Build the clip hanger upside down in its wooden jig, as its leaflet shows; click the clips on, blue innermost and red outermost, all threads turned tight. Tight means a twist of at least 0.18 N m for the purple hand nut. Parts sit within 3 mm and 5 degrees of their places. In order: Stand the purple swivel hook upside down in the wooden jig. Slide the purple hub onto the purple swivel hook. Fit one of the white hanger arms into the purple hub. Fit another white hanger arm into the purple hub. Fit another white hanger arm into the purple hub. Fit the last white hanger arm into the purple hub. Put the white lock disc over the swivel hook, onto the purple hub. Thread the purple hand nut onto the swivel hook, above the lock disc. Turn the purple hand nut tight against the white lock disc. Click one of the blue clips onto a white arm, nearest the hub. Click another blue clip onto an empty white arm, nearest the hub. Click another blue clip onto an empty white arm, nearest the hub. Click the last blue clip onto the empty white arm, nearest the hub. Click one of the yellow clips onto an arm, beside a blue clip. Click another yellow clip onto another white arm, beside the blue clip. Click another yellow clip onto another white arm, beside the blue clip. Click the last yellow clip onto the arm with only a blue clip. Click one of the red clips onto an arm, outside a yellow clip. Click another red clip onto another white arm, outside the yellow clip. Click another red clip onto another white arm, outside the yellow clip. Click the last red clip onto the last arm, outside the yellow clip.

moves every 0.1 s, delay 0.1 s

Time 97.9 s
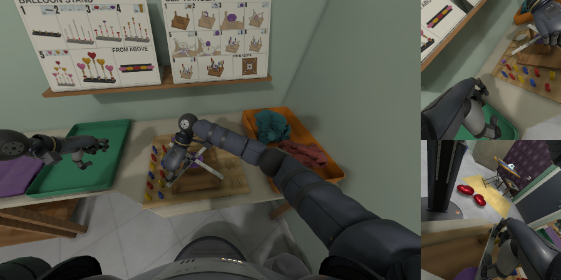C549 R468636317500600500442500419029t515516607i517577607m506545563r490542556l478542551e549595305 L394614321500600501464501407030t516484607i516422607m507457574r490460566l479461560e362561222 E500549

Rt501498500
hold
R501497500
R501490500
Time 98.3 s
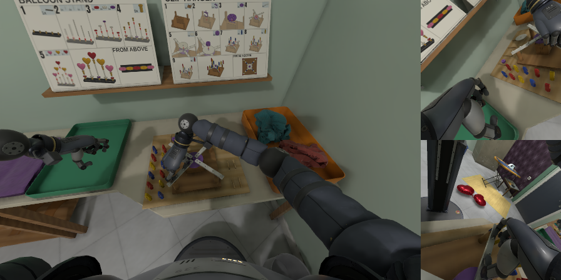C549 R468636317500600500442500419031t516515607i517578607m506545563r490542556l478542551e549595305 L394614321500600501464501407030t516484607i516422607m507457574r490460566l479461560e362561222 E500549

R500482500m500499503r500499502l500499501
R500475500t500501500m500499507r500497503l501497503
R500472499m500498507r500499506l501498505
R500475499m500500506r500500504
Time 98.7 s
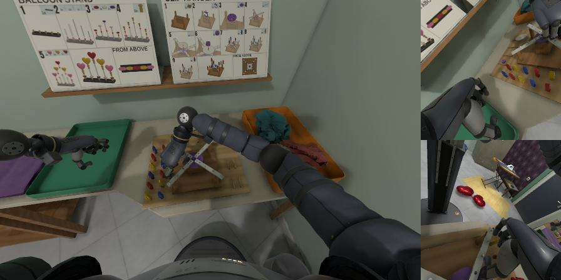C549 R468627317500600500442500419030t516515607i517578607m506544568r490540559l478539553e549593307 L394614321500600501464501407030t516484607i516422607m507457574r490460566l479461560e362561222 E500549

R500482500m500500505r500500503l500500502
R500492500499500499500i499500500r500500502l500500502
R500498500r500500502
Rr500500502
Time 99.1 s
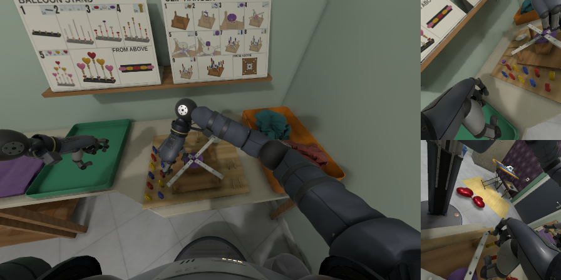C549 R468621317501600499442500419030t516516607i516578607m506543574r490540563l478539557e549589308 L394614321500600501464501407030t516484607i516422607m507457574r490460566l479461560e362561222 E500549

Rr500500502l500500502
Ri500501502m500500501
Rt501497507i500506510m499501510
Rt502488514i502516516m499510530
Rt500479515i504523513m499538546r500500501
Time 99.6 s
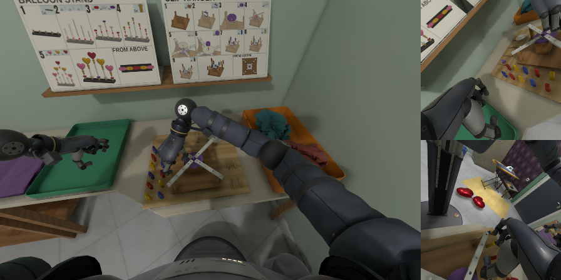C549 R468621317501600499442500419034t517514612i516583615m506543581r490540565l478539559e548589308 L394614321500600501464501407030t516484607i516422607m507457574r490460566l479461560e362561222 E500549

Rt497477508i505516507m501553539l501500501
Rt498485502i503509501m501550519
Ri504503499m501526502
Rt500498500m501512499
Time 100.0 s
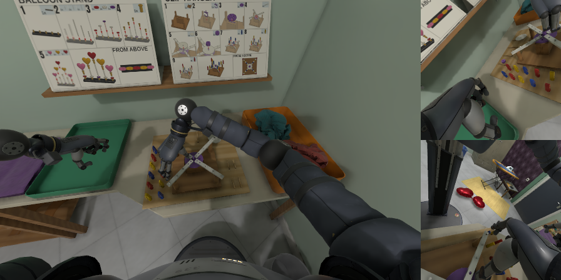C549 R468621317501600499442500419096t515489623i521605625m506599626r490540566l479539560e548589308 L394614321500600501464501407030t516484607i516422607m507457574r490460566l479461560e362561222 E500549

Rt500499500
Ri501503499m500503500
R502500504500504500500t500508501i501495500m500491500
R506501512500512500500t500511501i501490500m500488500
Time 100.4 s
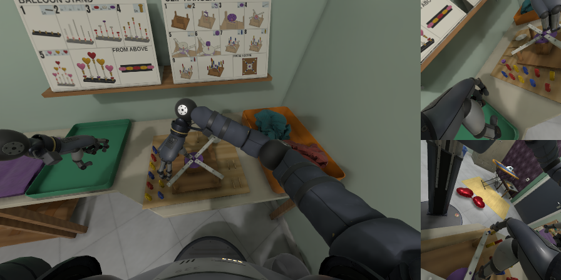C549 R468621317501600499441500419096t515488623i523602625m507605625r490540566l479539560e549589308 L394614321500600501464501407030t516484607i516422607m507457574r490460566l479461560e362561222 E500549

R512501522500521500500t500515501m500488500e523501501
R516502530501529500500t500512500i500496498m500488500
R518502535501534500500t500512500i500493499m500488500
R518502535500535500500t500513500i500489500m500488500
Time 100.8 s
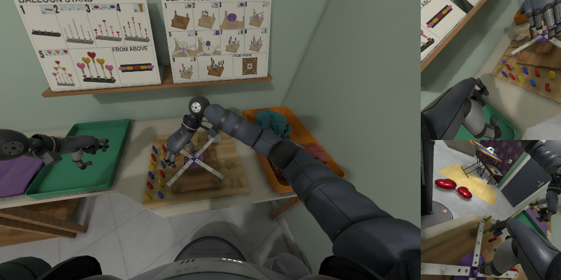C549 R473622327501600500417500445069t515505624i524591625m506589625r490540566l479539560e557590308 L394614321500600501464501407030t516484607i516422607m507457574r490460566l479461560e362561222 E500549

R518502535500535500500t500512500i500488500m500488500
R518503536501535500500t500504500i500489500m500495500
R518502536501535500500t500502500i500495500m500495500
R518502535501535500500t500502500i500496500
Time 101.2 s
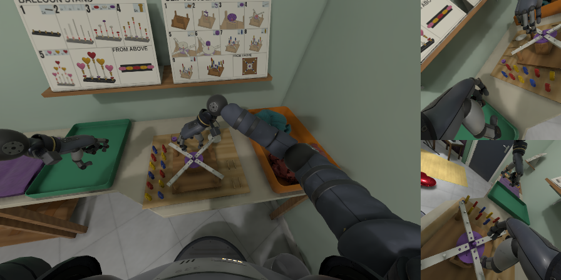C549 R481623343501600499400501495045t515516625i524577626m506577625r490540566l479539560e568591307 L394614321500600501464501407030t516484607i516422607m507457574r490460566l479461560e362561222 E500549

R518503535501535500500
R518503536500535500500t500501500
R517502536500535500500t500501500
R517502536501536500500
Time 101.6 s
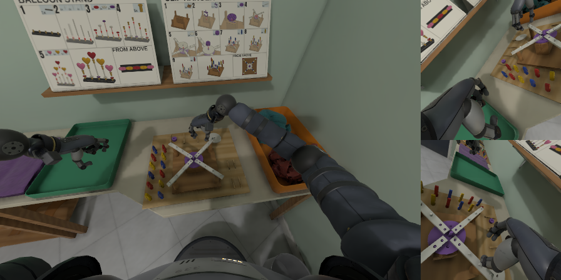C549 R489624359500600499411501546041t515518625i524574626m506574625r490540566l479539560e574592305 L394614321500600501464501407030t516484607i516422607m507457574r490460566l479461560e362561222 E500549

R518502535501536500500
R518503535501535499500
R518504536501535499500e487495505
R517507536500535499500e483494506
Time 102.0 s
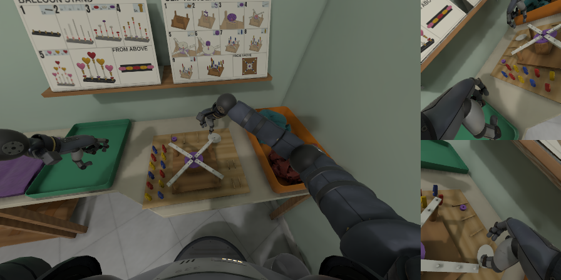C549 R496625375500600500448500585040t515519625i524574626m506574625r490540566l479539560e572592306 L394614321500600501464501407030t516484607i516422607m507457574r490460566l479461560e362561222 E500549

R515518530500530499500
R509535519501520499500
R504545509501510499500
R502542502
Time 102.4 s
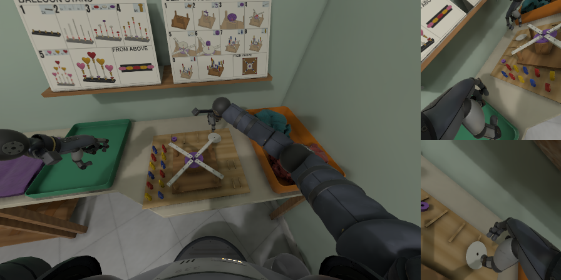C549 R502635386500600500483500599040t515519625i524574626m506574625r490540566l479539560e565592306 L394614321500600501464501407030t516484607i516422607m507457574r490460566l479461560e362561222 E500549

R500529500
R500513499500500500500
hold
hold
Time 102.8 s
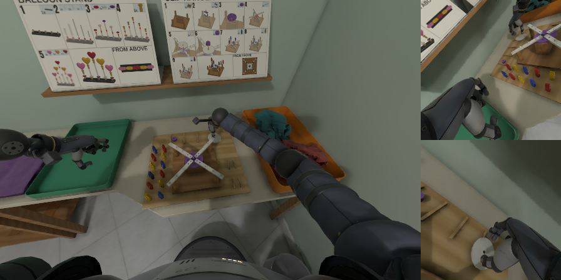C549 R502645386500600500484500599040t515519625i524574626m506574625r490540566l479539560e562597304 L394614321500600501464501407030t516484607i516422607m507457574r490460566l479461560e362561222 E500549

R500500500
R500505500
R500515499
R500518498
R500510499
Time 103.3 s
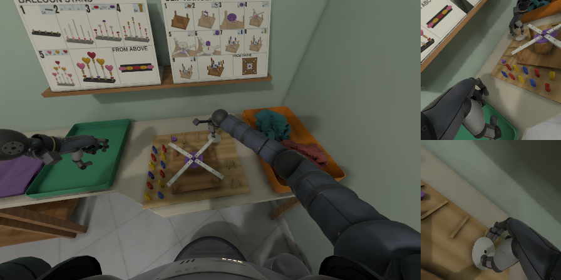C549 R502648386500600500484500599040t515519625i524574626m506574625r490540566l479539560e562598304 L394614321500600501464501407030t516484607i516422607m507457574r490460566l479461560e362561222 E500549

R500502500
hold
hold
R500501500
R500503500
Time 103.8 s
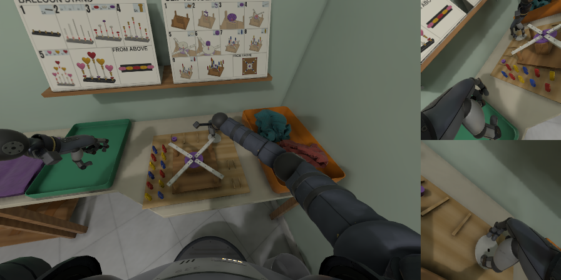C549 R502651386500600500484500599040t515519625i524574626m506574625r490540566l479539560e561599303 L394614321500600501464501407030t516484607i516422607m507457574r490460566l479461560e362561222 E500549

R500504500
R501505500
R501505500
R500505500
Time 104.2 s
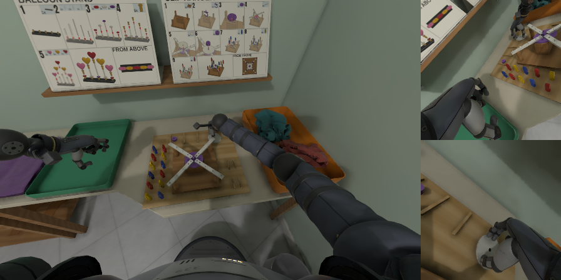C549 R502653386500600500484500599040t515519625i524574626m506574625r490540566l479539560e561599303 L394614321500600501464501407030t516484607i516422607m507457574r490460566l479461560e362561222 E500549

R500505500
R500500500t500501500
R500500500500500500500i500501500m500501500
hold
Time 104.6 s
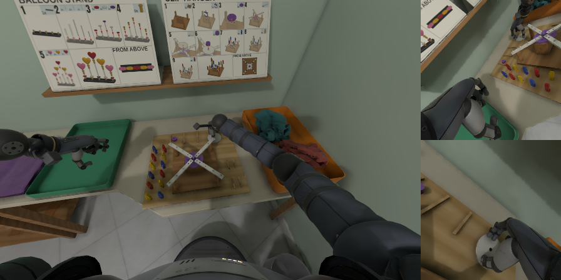C549 R502653386500600500484500599040t515519624i524574626m506574625r490540566l479539560e561599303 L394614321500600501464501407030t516484607i516422607m507457574r490460566l479461560e362561222 E500549

hold
hold
hold
hold
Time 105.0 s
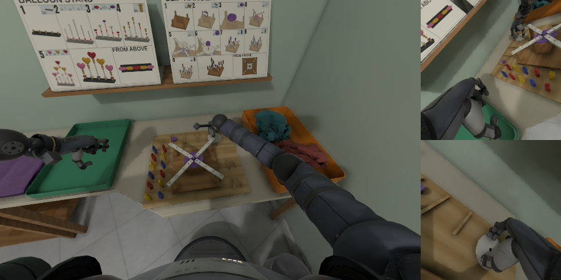C549 R502653386500600500484500599040t515520624i524575625m506575625r490540566l479539560e561600303 L394614321500600501464501407030t516484607i516422607m507457574r490460566l479461560e362561222 E500549

hold
R501501500
R501502499
R503502497
R505502495t499499500
R504502496i500499500
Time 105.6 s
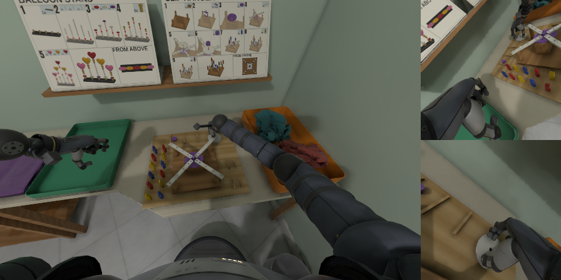C549 R502653386500600500484500599039t515520624i524575625m506575625r490540566l479539560e562600303 L394614321500600501464501407030t516484607i516422607m507457574r490460566l479461560e362561222 E500549

R502501498
R501497499
R500492500
R500488500
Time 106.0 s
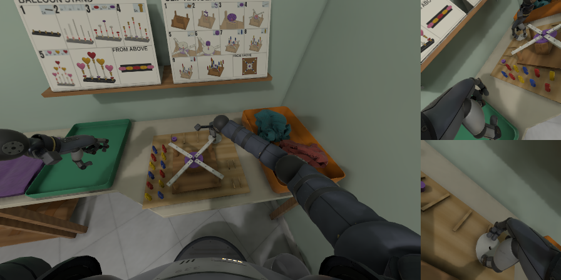C549 R503653384500600500484500599040t515519624i524574625m506575625r490540566l479539560e563600302 L394614321500600501464501407030t516484607i516422607m507457574r490460566l479461560e362561222 E500549

R500488500
R500493500
hold
hold
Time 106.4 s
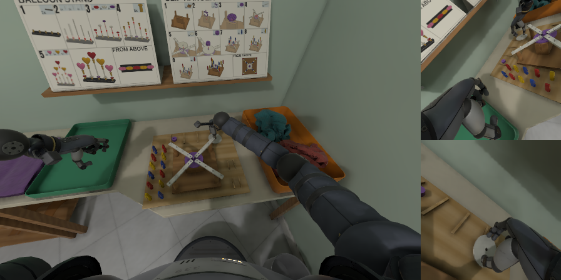C549 R503648385500600500484500599040t515519624i524574625m506575625r490540566l479539560e564599303 L394614321500600501464501407030t516484607i516422607m507457574r490460566l479461560e362561222 E500549

R500498500t500496500i500505500m500504500
R501496500t500488500i500513500m500512500
R503494501t500480500i500520500m500520500
R503494501t501478500i500522500m500523500
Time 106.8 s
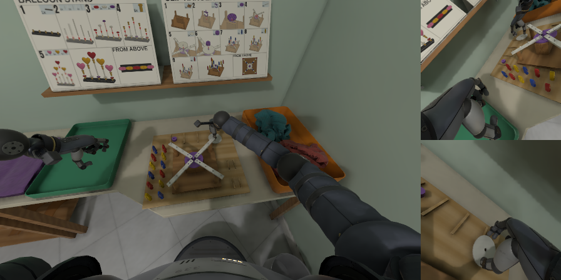C549 R503647385500600500484500599056t515511625i524583626m507583625r490540566l479539560e564599303 L394614321500600501464501407030t516484607i516422607m507457574r490460566l479461560e362561222 E500549

R503492501t501484500
R504491501500499501500t500492499i500507499
R504492502
R505494502i500501500
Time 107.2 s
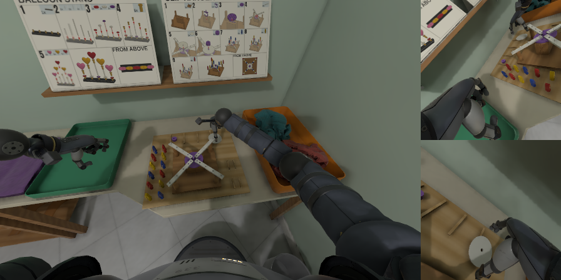C549 R505644385499600500483500599095t515492624i524601625m507602625r490540566l479539560e566598303 L394614321500600501464501407030t516484607i516422607m507457574r490460566l479461560e362561222 E500549

R503500502
R501506501
R500509500
R500508499
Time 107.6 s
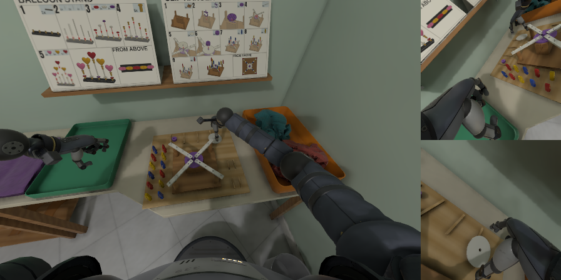C549 R506645386499600500483500599096t515492624i524603625m507603625r490540566l479539560e566598303 L394614321500600501464501407030t516484607i516422607m507457574r490460566l479461560e362561222 E500549

R500506499
R500505500
hold
hold
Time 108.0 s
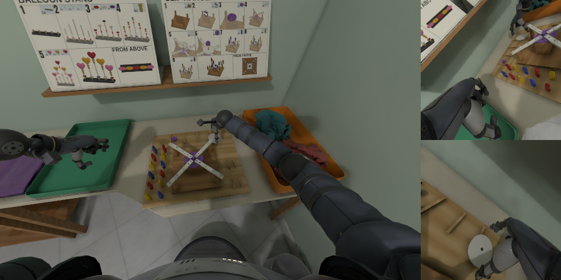C549 R506647386499600500483500599096t515492624i524602625m507603625r490540566l479539560e566599303 L394614321500600501464501407030t516484607i516422607m507457574r490460566l479461560e362561222 E500549

hold
R501509499500501499500
R501518499
R500521500
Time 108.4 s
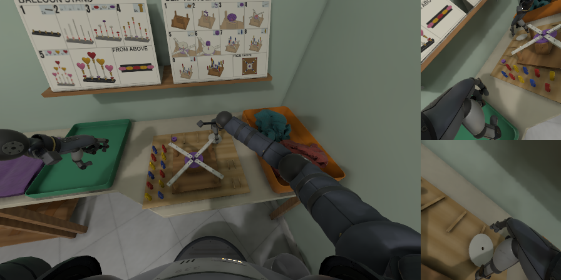C549 R506650386500600500484500599096t515492624i524602625m507603625r490540566l479539560e565599302 L394614321500600501464501407030t516484607i516422607m507457574r490460566l479461560e362561222 E500549

R500518501
R500511499
hold
hold
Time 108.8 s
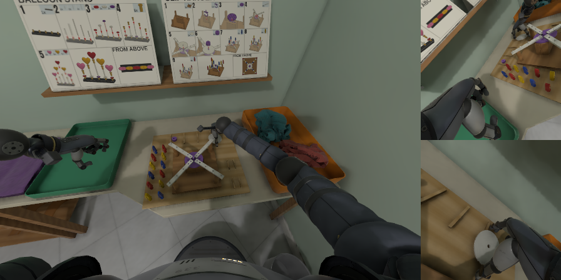C549 R506656386500600500484500599096t515492624i524602625m506603625r490540566l479539560e564602301 L394614321500600501464501407030t516484607i516422607m507457574r490460566l479461560e362561222 E500549

Rm500499500
Rt500505500i500498500m500496500
Rt500506500i500497500m500495500
Rt500505500i500497500m500495500
Rt500505500i500496500m500495500
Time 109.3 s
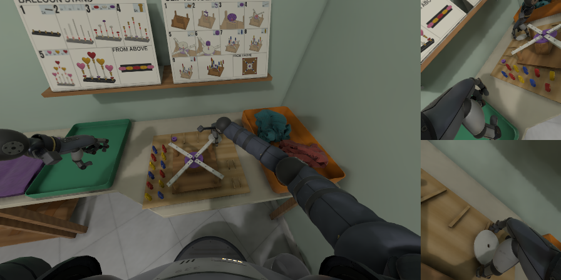C549 R506656386500600501484500599088t515497624i524599626m507600625r490540566l479539560e564602301 L394614321500600501464501407030t516484607i516422607m507457574r490460566l479461560e362561222 E500549

Rt500506500i500496500m500495500
Ri500496499m500495500
Rt500506500i500497499m500495500
Rt500506500i500496500m500494500
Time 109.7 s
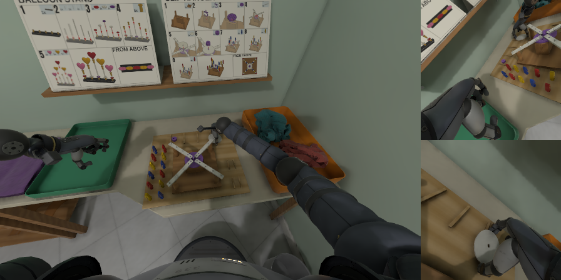C549 R506656386500600500484500599076t515503624i524594625m506595625r490540566l479539560e564602301 L394614321500600501464501407030t516484607i516422607m507457574r490460566l479461560e362561222 E500549

Rt500502500i500493500m500499500
Rt500499500
Rt500503500i500499500m500499500
Rt500510500i500499500m500497500r500500498l500500499
R500499500t501513500i500498500m500495500r500500497l500500497
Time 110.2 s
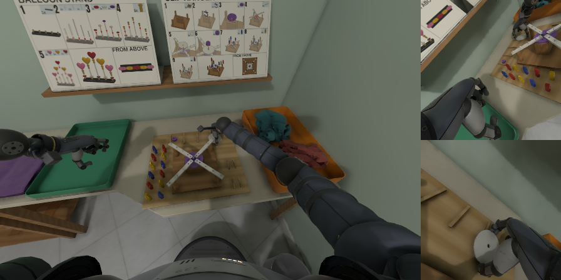C549 R506656386500600500484500599074t515503624i524590625m506594625r490540566l479539560e564602301 L394614321500600501464501407030t516484607i516422607m507457574r490460566l479461560e362561222 E500549

R500492500t501510500i499496500l501500497
R500484500t501510500i499493501m500493500r500500497
R500480500r500500497l501501497e505491505
R500480500t500510500m500494500r500500497e505490506
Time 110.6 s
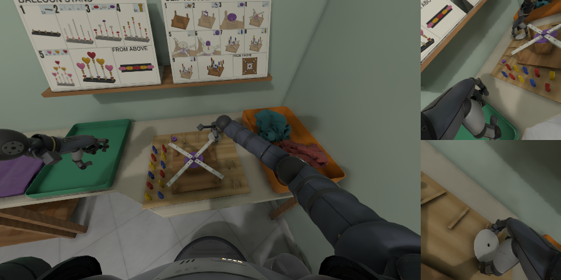C549 R506653386500600500484500599071t515506624i524591625m506593625r490540563l479539557e565601301 L394614320500600501464501407030t516484607i516422607m507457574r490460566l479461560e362561222 E500549

R501480500r500500497l500500498
R501480499r500500497l500500498
R501476496
R501471491
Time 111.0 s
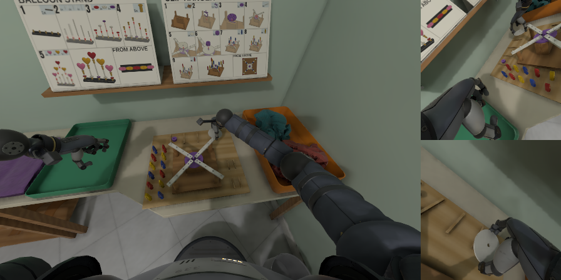C549 R506644385500600500484500599071t515506624i524590625m506593625r491540559l479540554e567598303 L394614320500600501464501407030t516484607i516422607m507457574r490460566l479461560e362561222 E500549

R502463484i499495500r499501498l500501498
R502456478
R498455471499500499500
R491460466499500498500r500502499l500501499
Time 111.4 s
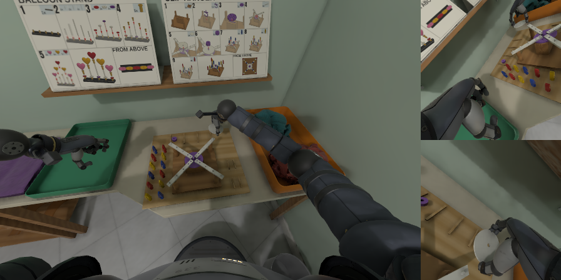C549 R507629379500600501484499599071t515506624i524590625m506593625r490541557l479541551e573595304 L394614321500600501464501407030t516484607i516422607m507457574r490460566l479461560e362561222 E500549

R482472461500500497500e498494504
R474484456500500496500e490497504
R469492455499500495500
R466496455499500495500
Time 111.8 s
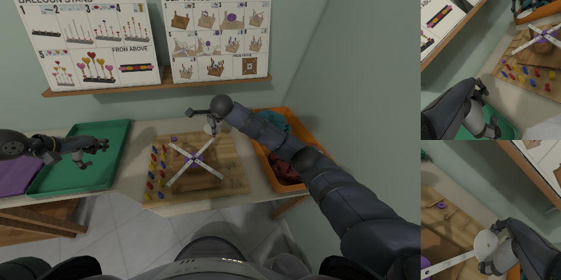C549 R500616362504600501484499599071t515506624i524590625m506593625r490542556l478542551e572593305 L394614321500600501464501407030t516484607i516422607m507457574r490460566l479461560e362561222 E500549

R465499454500499495500e476491508
R467501455500499495500e479479513
R473509463500500496500e481479511
R479519471500500497500e483493504
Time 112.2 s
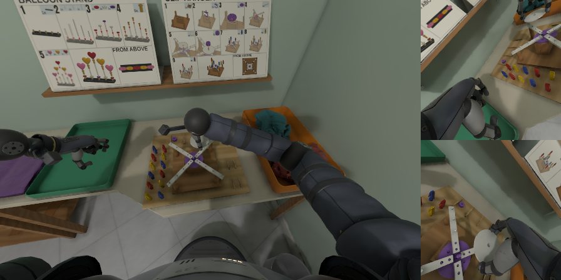C549 R486615343511599502484500599071t515506624i524590625m506593625r490543556l478542551e563589308 L394614321500600501464501407030t516484607i516422607m507457574r490460566l479461560e362561222 E500549

R488527484e490506498
R496529495e498512495
R500519500499500500500e501508496
hold
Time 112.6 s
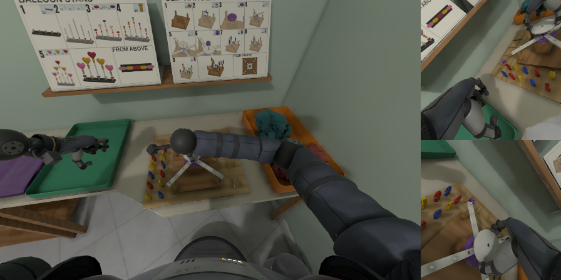C549 R480625335514599502484500599071t515506624i524590625m506593625r490543556l478542551e558590308 L394614321500600501464501407030t516484607i516422607m507457574r490460566l479461560e362561222 E500549

hold
hold
R501501498501500501500
R502502497501500502500
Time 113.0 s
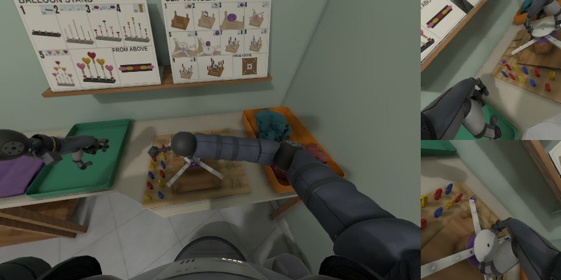C549 R481627335514599502484501599071t515506624i524590625m506593625r490543556l478542551e558590308 L394614321500600501464501407030t516484607i516422607m507457574r490460566l479461560e362561222 E500549

R502502498500500502500
hold
hold
hold
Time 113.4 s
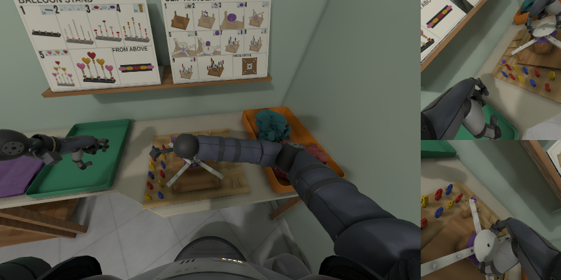C549 R481628334512599502484500599071t515506624i524590625m506593625r490543556l478542551e560591307 L394614321500600501464501407030t516484607i516422607m507457574r490460566l479461560e362561222 E500549

R500501500
R501502500
R501504500
R500505500
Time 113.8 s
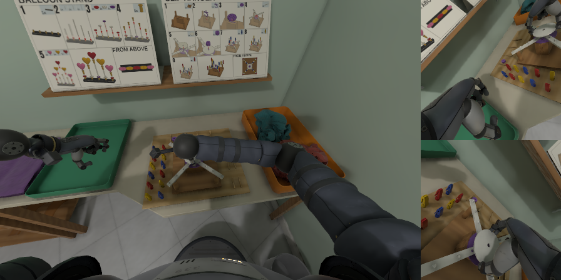C549 R481628334512599502484500599071t515506624i524590625m506593625r490543556l478542551e560592307 L394614321500600501464501407030t516484607i516422607m507457574r490460566l479461560e362561222 E500549

R500505500
R500504500
R500505500
R500505500t499510500m501495500
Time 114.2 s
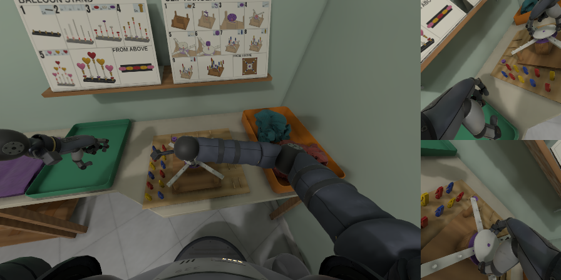C549 R481630334512599502484500599071t515506624i524590625m506593625r490543556l478542551e560593307 L394614321500600501464501407030t516484607i516422607m507457574r490460566l479461560e362561222 E500549

R501505500
R501505500
hold
R500501500
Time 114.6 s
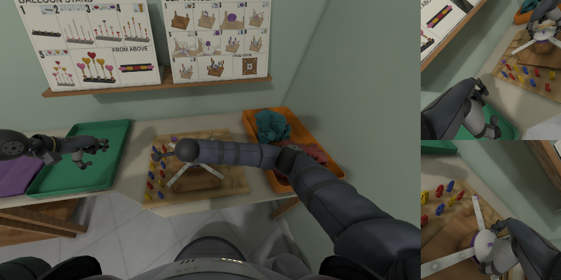C549 R481633334512599502484500599071t514506624i524590625m507593625r490543556l478542551e560594306 L394614321500600501464501407030t516484607i516422607m507457574r490460566l479461560e362561222 E500549

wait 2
Lt500500501i499499502
Lt501504508i498494510
Rt501511500 Lt503513515i498483516
Lt500522514i500479513
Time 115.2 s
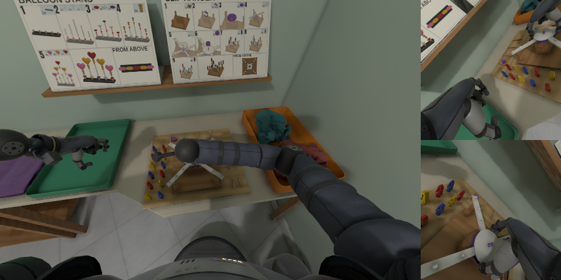C549 R481633334512599502484500599071t514506624i524590625m507593625r490543556l478542551e560594306 L394614321500600501464501407035t516487612i515417615m507457574r490460566l479461560e362561222 E500549

Lt498522508i501485506
Lt498513502i501493501
Li500496499
Lt500503499
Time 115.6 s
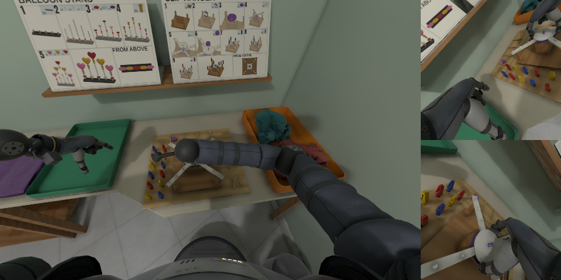C549 R481633334512599502484500599071t514506624i524590625m507593625r490543556l478542551e560594306 L394614321500600501464501407069t515511624i515397624m507457574r490460566l479461560e362561222 E500549

Rt502511500
hold
Rt502509500m500495500 L501500501t499494502i500503501
Rt500504500i500498500m500498500 L506503507500498500500t499484502i500511501
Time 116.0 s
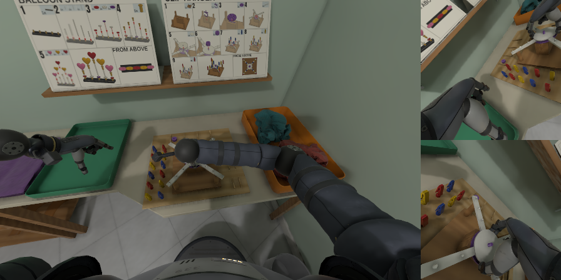C549 R481633334512599502484500599071t515506624i524590625m507593625r490543556l478542551e560594306 L394614321500600501464501407070t515512623i515397625m507457574r490460566l479461560e362561222 E500549

Rt499500500i500501500m500501500 L514507516500495500500t500484501i500512500
Rt499498500i500502500m500502500 L522511527500491500500i500510500
Rt499497500i500503500m500503500 L528515534500489500500t500492499i500509499
R500494500t500496500i500504500m500504500 L531516537500488500500t500487500i500511500
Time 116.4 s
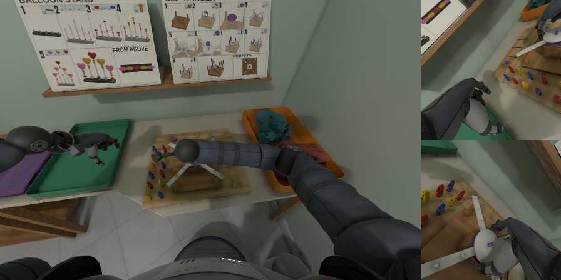C549 R481633334512599502484500599075t514504624i524592625m506595625r490543556l478542551e560594306 L401618329500600500473500404046t515495624i515411626m507457574r490460566l479461560e362557231 E500549

R501484500t500490500i500508500m500509500r500500503l500499503 L533516537500488500500i500511500
R511479503500500501500m500505500r500499504 L532515538501488500500t500495500i500503500l500500499
R524479506500499501500m500501500r500497504l501498506e525489503 L532516538501488500500t500501500i500501500
R538483509499498501500r500498505l500499503e539489500 L533516538500488500500t500502500i500502500e525496558
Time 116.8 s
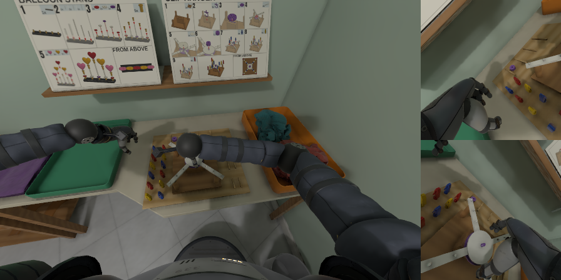C549 R484626335511599502484499599092t514494624i524600625m506602625r490542559l478541553e562592307 L415625346500600500491500400030t515485624i515421625m507457574r490460566l479461560e365553256 E500549

R547487511499497502500t501500500r500499505e548491494 L533515538500487501500t500497500i500507500m500500499r500500499
R550489512499497502500r500501503l500500502e552492489 L532515538501487501500t500500499i500501500m500499500r499500500
R551489512499497502500r500500502e551492485 L532516537501488500500t500494499i500504499
R550489512500498502500r500500502e550490482 L531516537501488500500t500499500i500498500r500500501
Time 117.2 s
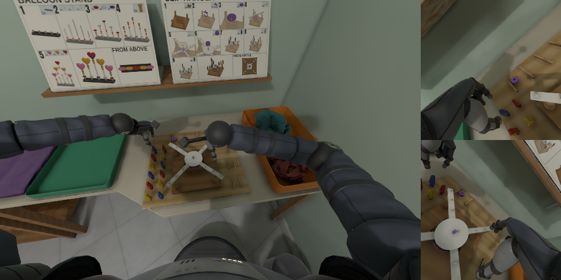C549 R504621340509600502480500598092t515493624i524601625m506600625r490540564l478540557e581588305 L428632362500600500510500400029t515484624i515425625m507456574r490460565l479461559e377552281 E500549

R550490512500498502500l500500502e548488479 L531516537500488500500
R550489512499497502500e546487476 L531515538500488500500
R551490512499497502500e543486474 L530517536500488500500
R551490512500497502500l501500501 L521521525501491500500
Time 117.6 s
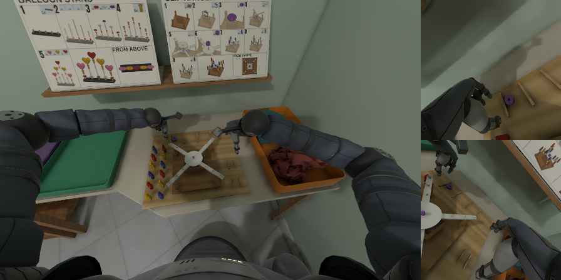C549 R526616345506600501476500597092t515493624i524601625m506600625r490540566l478540559e602583296 L442639379500600499527499404028t515483624i515424625m507456574r490460566l479461559e395557299 E500549

R551489512500497502500 L509524511
R549489512499498502500 L500517502
R549489512499498501500
R550489512500497501500 L499501500
